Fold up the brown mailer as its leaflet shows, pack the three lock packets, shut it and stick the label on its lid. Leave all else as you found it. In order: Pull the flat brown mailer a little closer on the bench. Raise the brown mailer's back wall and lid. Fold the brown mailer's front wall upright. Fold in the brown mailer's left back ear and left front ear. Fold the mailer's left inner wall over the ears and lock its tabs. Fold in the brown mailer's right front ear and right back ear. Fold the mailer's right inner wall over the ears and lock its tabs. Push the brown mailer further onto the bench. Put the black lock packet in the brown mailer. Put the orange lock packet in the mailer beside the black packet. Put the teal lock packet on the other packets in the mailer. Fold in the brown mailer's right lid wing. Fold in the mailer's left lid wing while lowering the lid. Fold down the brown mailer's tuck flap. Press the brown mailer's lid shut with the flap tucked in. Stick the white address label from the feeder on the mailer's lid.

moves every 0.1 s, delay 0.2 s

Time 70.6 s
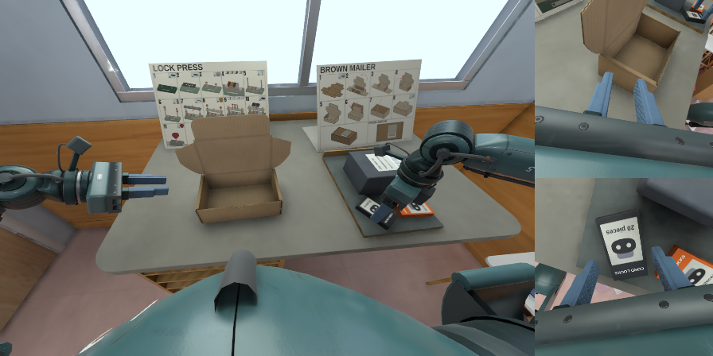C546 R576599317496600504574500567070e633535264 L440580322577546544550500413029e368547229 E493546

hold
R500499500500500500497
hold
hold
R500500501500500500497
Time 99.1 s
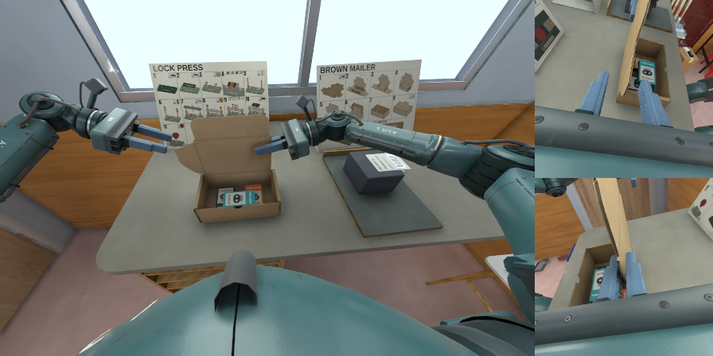C546 R493571347404524486486500599008e602553305 L437568344591540512514500401040e382563265 E493546

L522503508501500496500
L521500490
L518500478
L520500477e488503480
R499499501500501500500 L527500481
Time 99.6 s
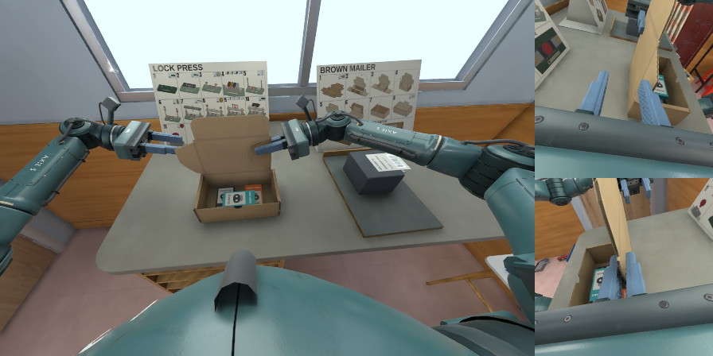C546 R493571347404524486486500599008e602553305 L442573350596524513513500401040e387569269 E493546

L533500487
L534500494500500499496
R498500499 L534500502
L532500508500500500491
L522500507
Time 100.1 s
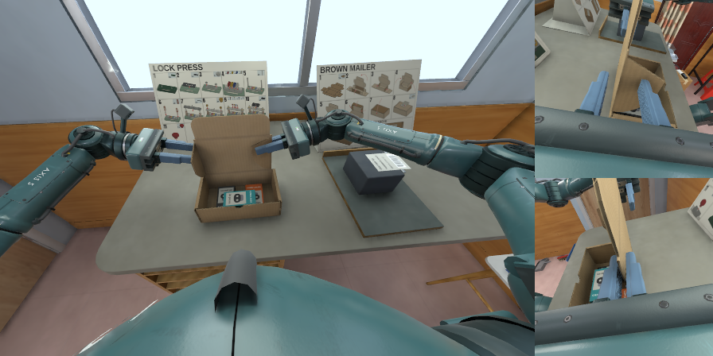C546 R493570347404524486486500599008e602552305 L456572342596524513514500401036e385571263 E493546

L511500504500500500487
L504500501
L503500500500499500482
L502500500
hold
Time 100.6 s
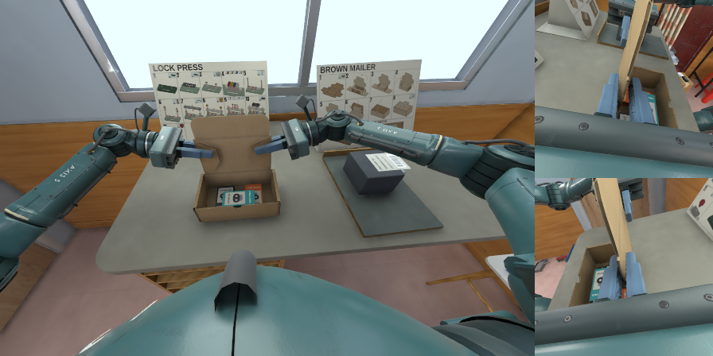C546 R493571347404524487487500599008e603552305 L466572344596524513513500401015e389573268 E493546

hold
hold
hold
R500501490514501502500 L501501494511498501500
R501503480528500504500 L502502486522498503500
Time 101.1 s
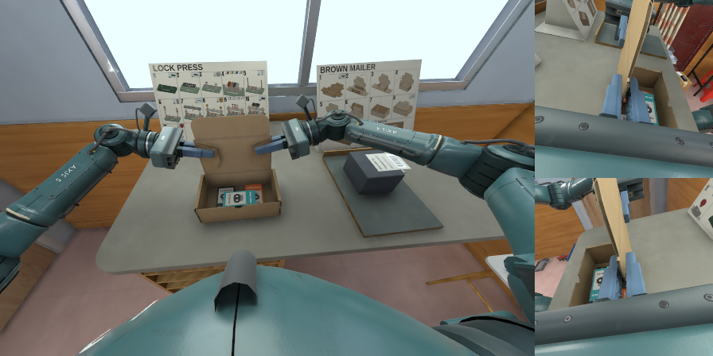C546 R493571347404524486486500599008e602552305 L466572344596524512512500401008e389573268 E493546

R502506475533500505500 L503504483525497503500
R502509475534499505500 L502506485525497502500
R501512476535498505500 L501507486525496502500
R500515477535498505500 L501508487524496502500
R500518478535498505500e508525479 L501509489524496501500
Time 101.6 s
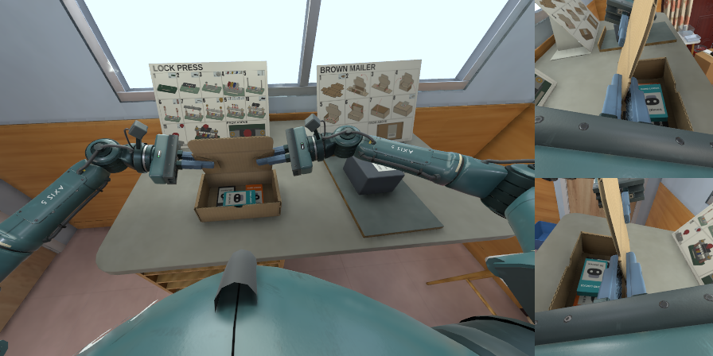C546 R494573338402522500489453588008e610557297 L468575335595523520509542410008e386577259 E493546

R500520480533497504511 L501510491524496501500
R499515485522497502500 L501511492524497500500
R499509491509497501510 L500512493522497500500e504514478
L500508497514497500500
R504501501 L501504498506498500500
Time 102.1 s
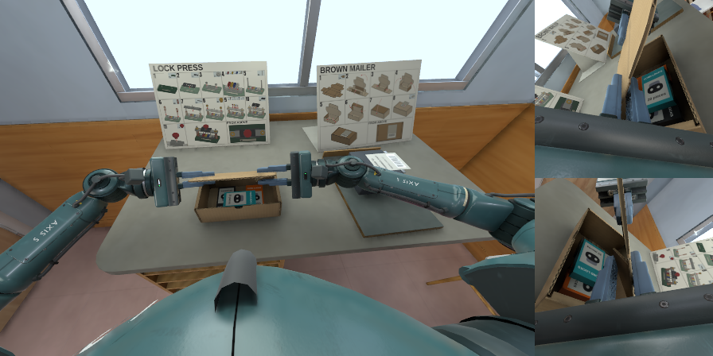C546 R495580330401514508493417555024e614567288 L468581328594516530506579439008e385583246 E493546

R527500504500500500500
R550499506
R545496504498502497500 L500501500
R525493501495503494491
R511488497492505489500
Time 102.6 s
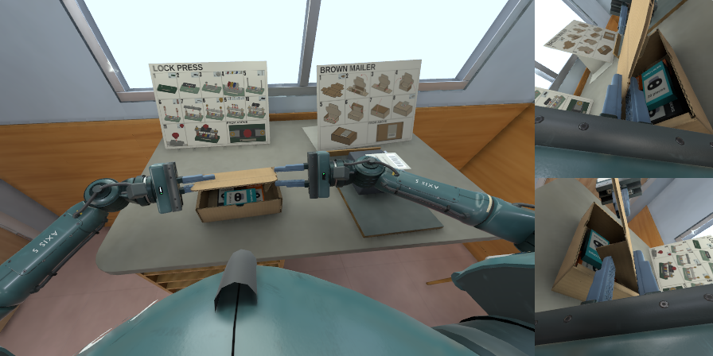C546 R509580332401514507492416554026e619567281 L468582327593514534507584446007e385585242 E493546

R506483494489507484500
R505480493487509482493
R504481493486510482500
R504482493486510481500
R504481493486511480497
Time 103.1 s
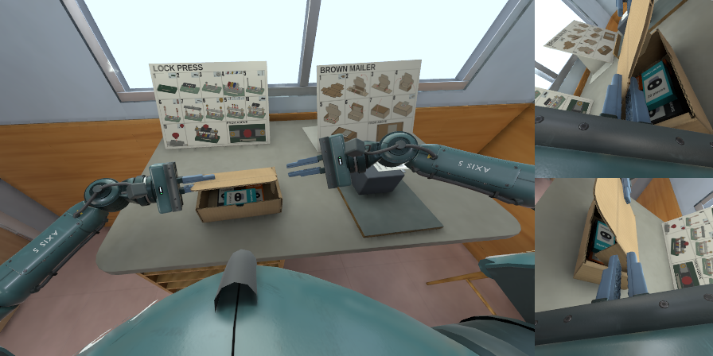C546 R514572329409540513479431570010e626550279 L469582327593514534507584446007e386585242 E493546

R493482490484512478500e482474532
R478482487481513475495e462468551
R461485486482514474500e441462563
R449487486483513475500e424457561
R445494487485511479500
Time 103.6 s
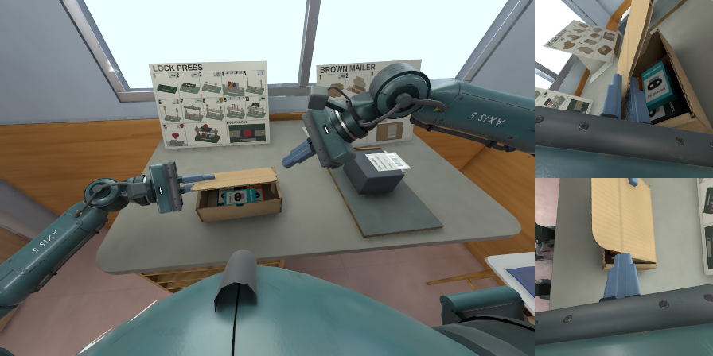C546 R509562323438577512474465590000e618535293 L468582327593514534507584446007e385585242 E493546

R446500488487510482500
R448508490490508486500
R447513492492506489500
R462512495495503493500
R484506497
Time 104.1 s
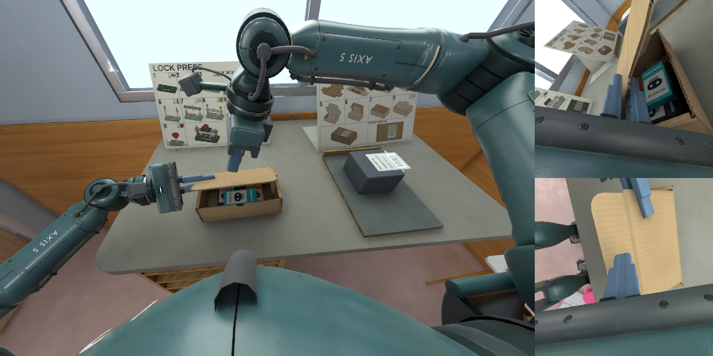C546 R480562316470596499484496599000e575518316 L469582327593514534507584446007e386585242 E493546

hold
L500501500
hold
R500506496
R501515491
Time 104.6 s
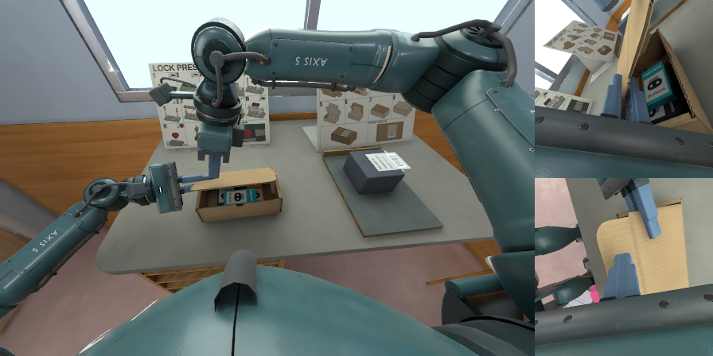C546 R473564315474597497486500599000e562518317 L468582327593514534507584446007e385585242 E493546

R501521489
R501523490
R500526496504500500500
R499528502509500501500 L499499501498500498500
R499526510513500502500 L500499500
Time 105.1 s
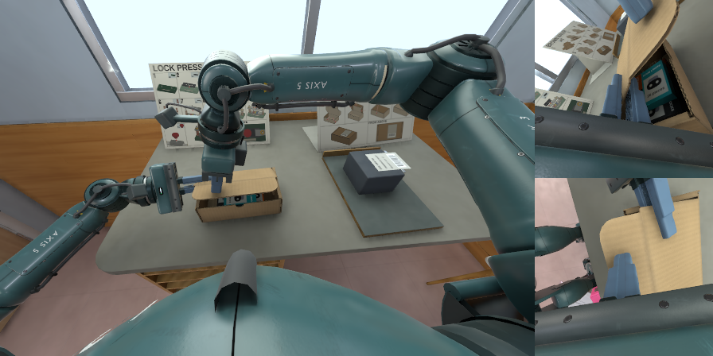C546 R474573311474597498486499599000e563521318 L468582327593514534506585447007e385585242 E493546

R499525516515500502500e498499500 L501499499500500497500
R499524513511500501500 L501504496508500498500
R500524503505500500500 L501511493518501500500
R501519499 L501510493516501500500
L501504496
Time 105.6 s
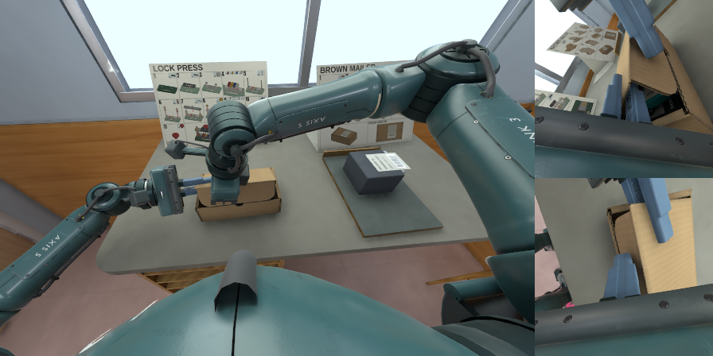C546 R473585315471594517487478597000e563522318 L468585327593513536505590456007e386587240 E493546

L501500497500501498500
hold
R500502503500500500510
R503490498498500499500
R507474491496500499523
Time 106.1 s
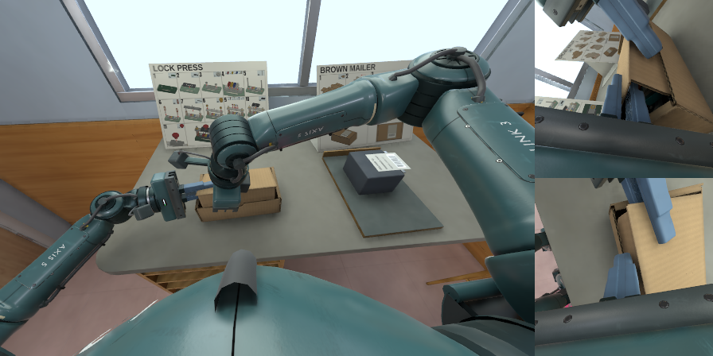C546 R473588314471594518487478597000e562524319 L468587326592510537503594467007e389590237 E493546

R509467496494501499500 L501502497
R508472503492500499521
R507481511490500499500
R507489517488500498521
R507497527483500497500
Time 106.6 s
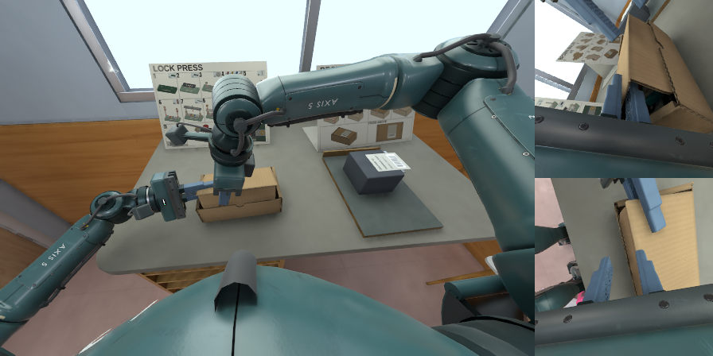C546 R477576312472596507486489598037e566520318 L469586326593509536504594466007e389590237 E493546

R507503536478500497520
R506508540476500497500
R504512539478500497513
R503519526485500498500
R502526509493501499500
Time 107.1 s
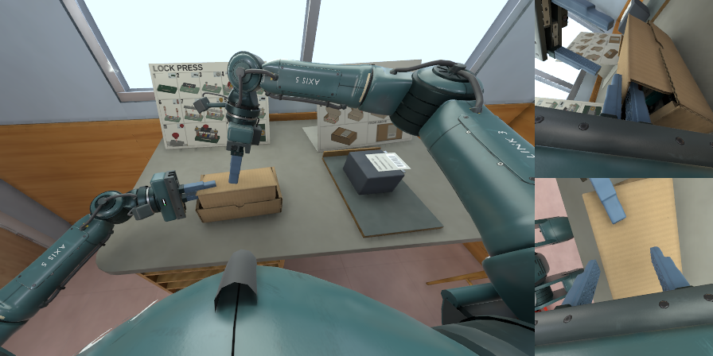C546 R480576330478593471486526596072e564528319 L469586325593509536504594466007e389590237 E493546

R501524500
R500516498
R500508498
R500506498
hold
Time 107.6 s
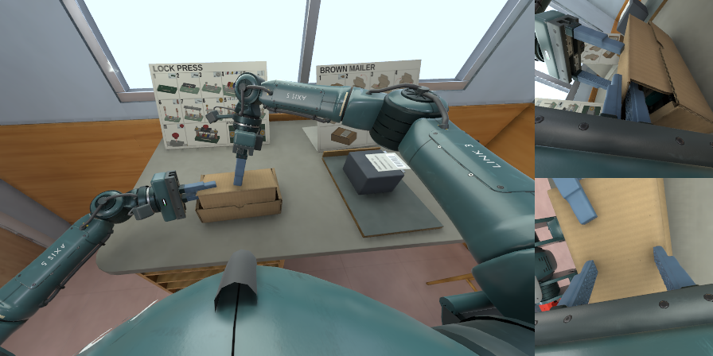C546 R480586334478590462487536593075e559536320 L469586326593510536503594466008e389590237 E493546

hold
L499499501499500498510
L499498501499500498519
L500497501499500498500
L499498501
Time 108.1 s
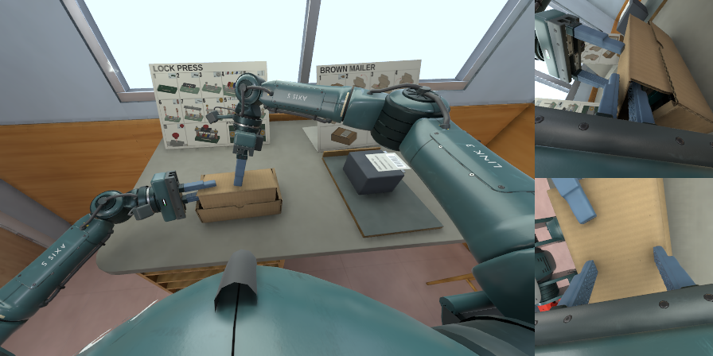C546 R481586334478590463487535593075e560536320 L469586326593510536503594465018e389590237 E493546

L494499500499500499500
L486500499
L479500498
L475501497
L468501497
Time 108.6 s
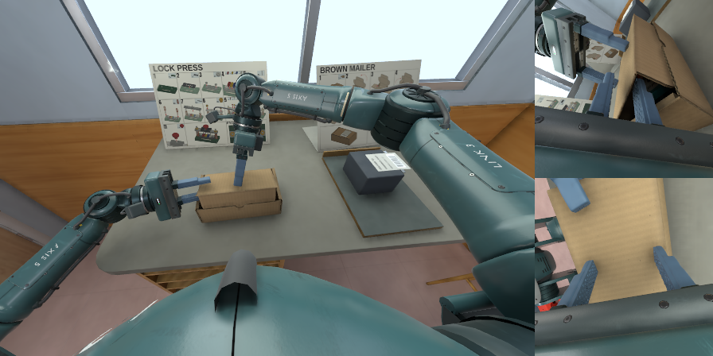C546 R481586334478590463487535593075e560536320 L465585325593509536505593464026e388590236 E493546

L465500496
L471500497499500500500
L480500498497499500500
L485499499493498500500
L488498499488497500497
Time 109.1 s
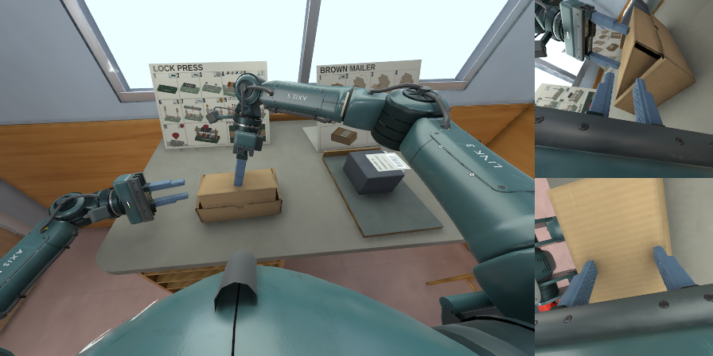C546 R481586334478590463487535593075e560536320 L449585323593509536505593463026e384586230 E493546

L490497500483496499500e484478498
L491497500478495499500e483473499
L492496501473493500500
L493495500469492500500
L494495500463491499500
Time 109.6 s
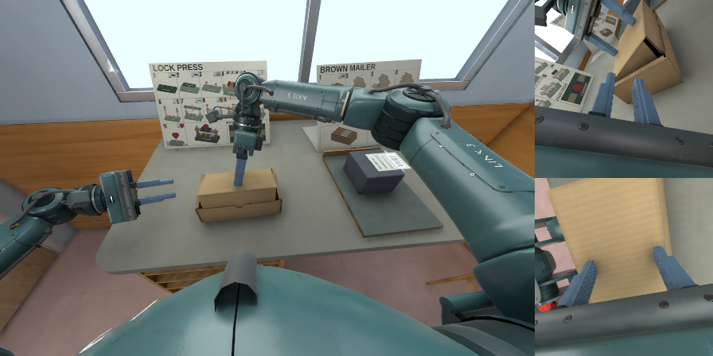C546 R481586334478590463487535593075e560536320 L443584323590520539510577438023e378576228 E493546

L495494499458490499497
L497492499455489500500
L498492499456489500500
L498495499472492500500
L499499500490497500500
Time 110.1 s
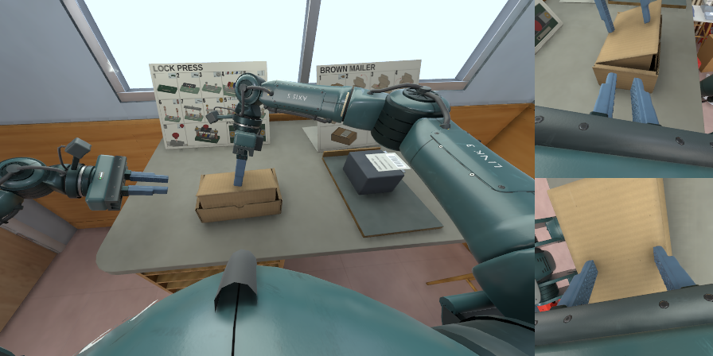C546 R481586334478590463487535593075e560536320 L441580322583546531526516405020e371560233 E493546

hold
hold
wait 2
R500508498505499500500
R500510498510499501500
R500511498512500502500
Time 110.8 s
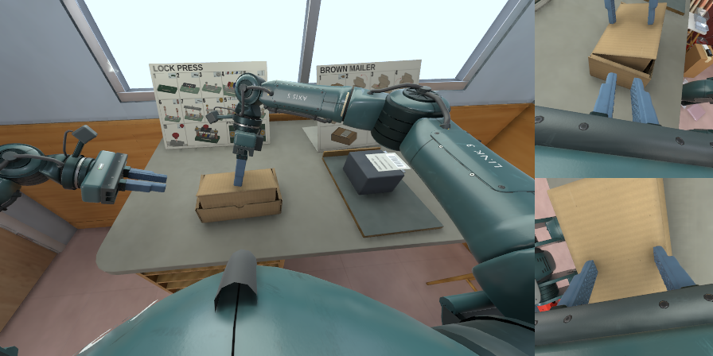C546 R481586334478590463487535593075e560536320 L440579322582550527531500405020e371558237 E493546

R500511498511500501500
R500510499510500501500
R500510499509500501500
R500509500508500501500
R500509500507499501500
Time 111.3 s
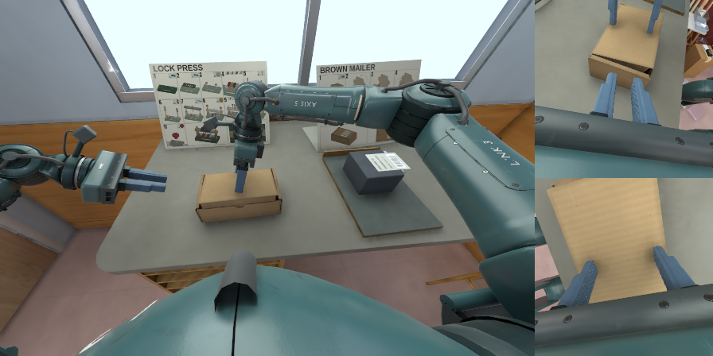C546 R481588333476596483487514598074e566534320 L440579322582550527531500405020e371558237 E493546

R500508500506499501500
R499507500505500500500
R499507500503500500500
R500506500502500500500
hold
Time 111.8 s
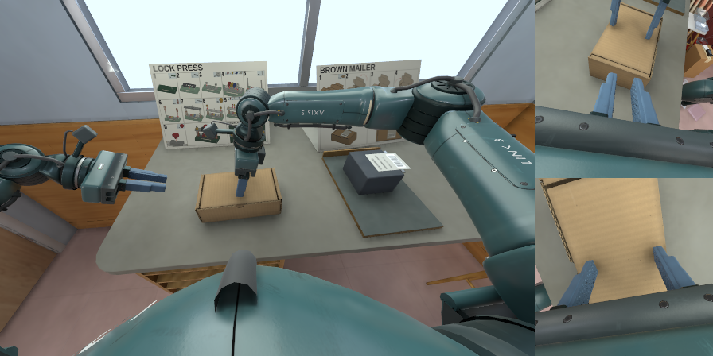C546 R481590333474597497486499599075e569532319 L440579322582550527531500405020e371558237 E493546

hold
R501485501499501501491e502491499
R503467501497503503481e508484497
R511464501492509507500
R521474500486516511485
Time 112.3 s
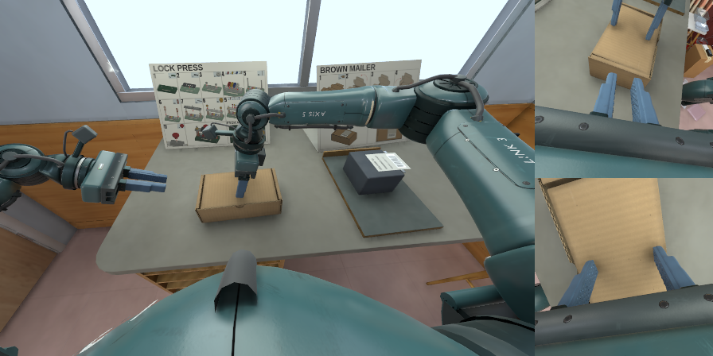C546 R481589332474597499487498599070e570531319 L440579322582550527531500405020e371558237 E493546

R529481501481523515500
R535484502477527517494
R540486504477529517500
R543488505477529515500
R544489504480528512500
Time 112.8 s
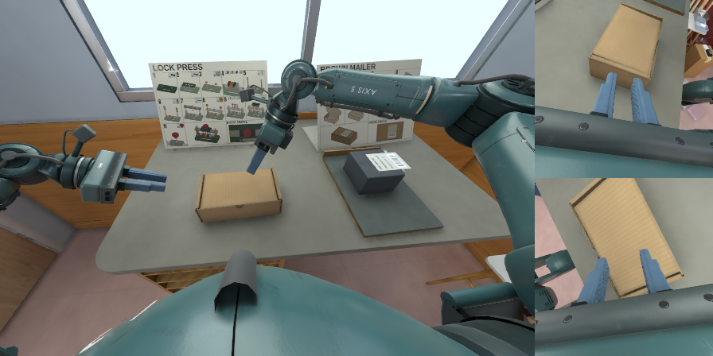C546 R493574333451586486517526595041e590532313 L440579322582550527531500405020e371558237 E493546

R545490504482527509500
R549491502481529507500e543501458
R553491500480532507500e542499451
R558492497480534507500e540499443
R561493497480534507500
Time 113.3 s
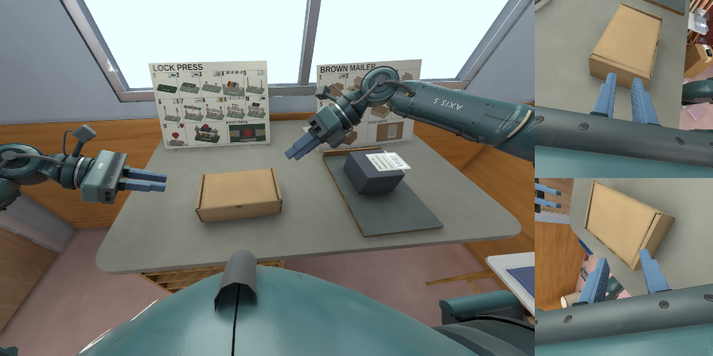C546 R518568336427567490551564557041e617538294 L440579322582550527531500405020e371558237 E493546

R562494498482530507500
R563495499485525507500 L500500500
R563497502490517507500
R561499505494510507500
R560503509497505507500
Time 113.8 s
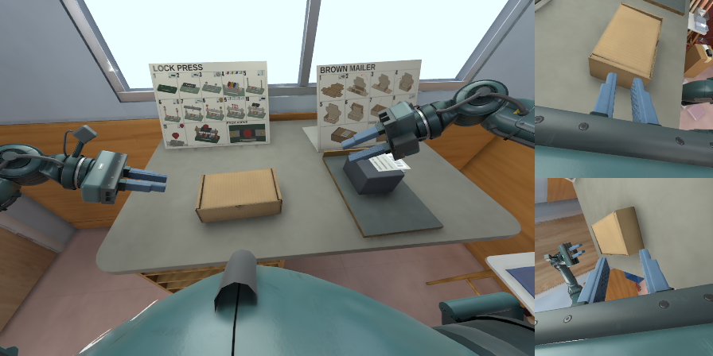C546 R552564336419557514558582497041e634538263 L440579322582550527531500405020e371558237 E493546

R560506512499502507500
R560511514500501507500
R560514515502500507500
R556516517503499507500
R553517518503498506500
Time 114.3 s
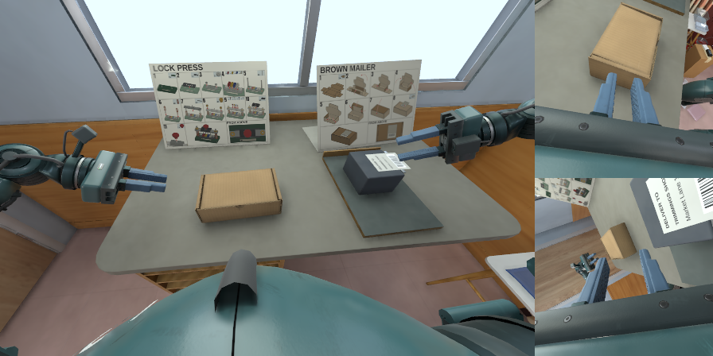C546 R585566341414547520545588487041e635537255 L440579322582550527531500405020e371558237 E493546

R535512513503498504500
R513505506
hold
R499500500
hold
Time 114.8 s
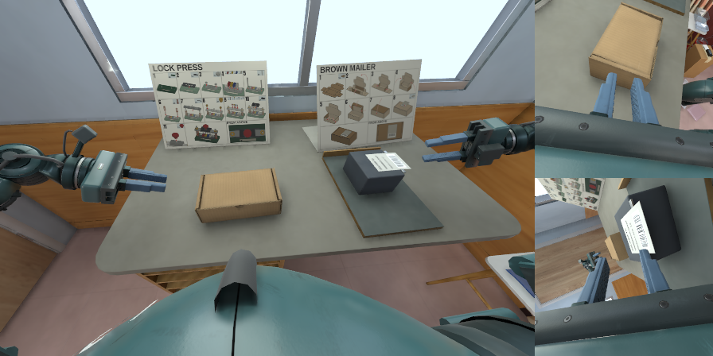C546 R607572348409537521536593492041e632541266 L440579322582550527531500405020e371558237 E493546

R500512502501500506500
R500527505503500514500e492511518
R495532508504500518500
R488524511505501519489
R482516509503500514500
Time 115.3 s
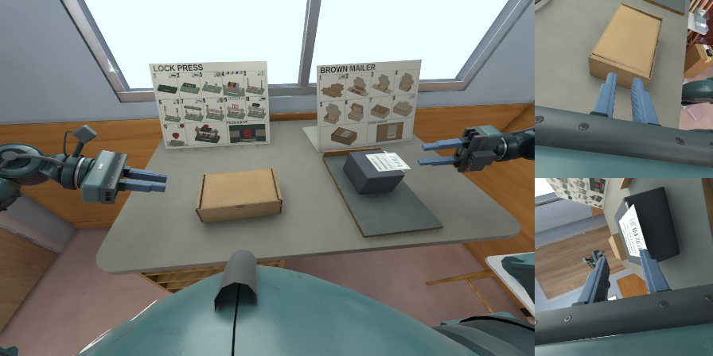C546 R607578349406528521527596494041e631543270 L440579322582550527531500405020e371558237 E493546

R479508506501500507465
R485502503
R494500501
hold
hold
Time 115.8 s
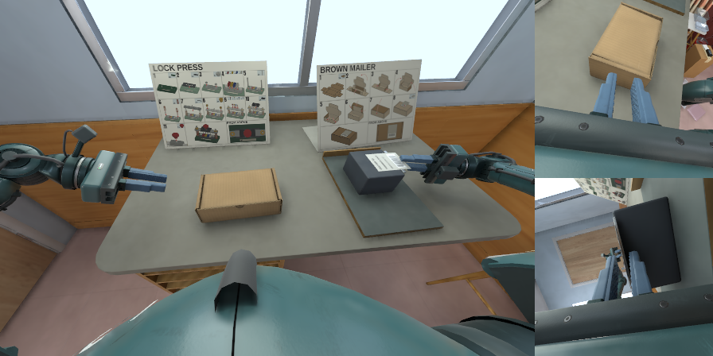C546 R599585353403507522507600498012e627550277 L440579322582550527531500405020e371558237 E493546

R500502500500500500500
hold
hold
R502494501
R504488501
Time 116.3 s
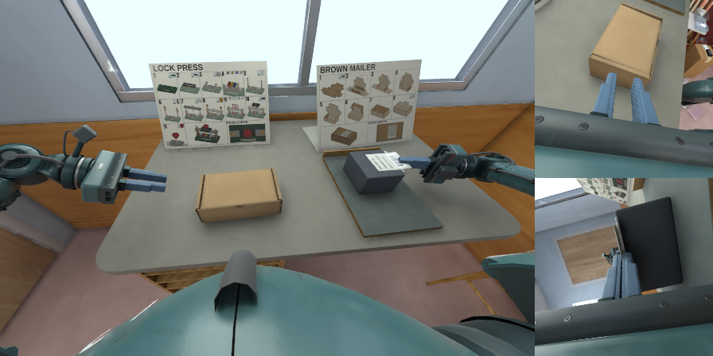C546 R599585353403506522506600499000e627550277 L440579322582550527531500405020e371558237 E493546

R505489501
hold
hold
hold
R500497500 L500498500
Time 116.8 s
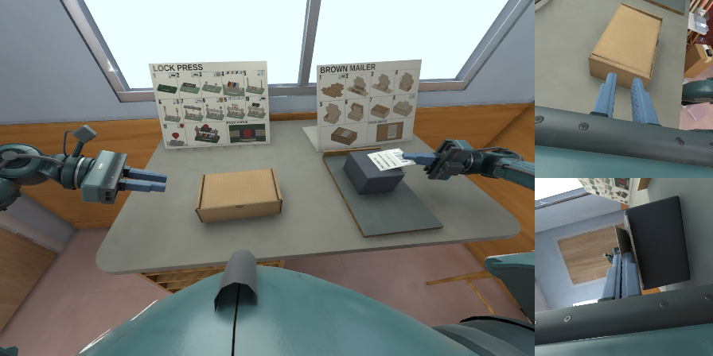C546 R600582353403507522507600499000e627549277 L440579322582550527531500405020e371558237 E493546

R500491500e501489500 L500491500e500491500
R500483500e501481499 L500482500e500483500
R500477500e501479498 L500477500e500480500
R500478499e501480498 L500479500e500481500
R500482500e500481500 L500481500e500481500
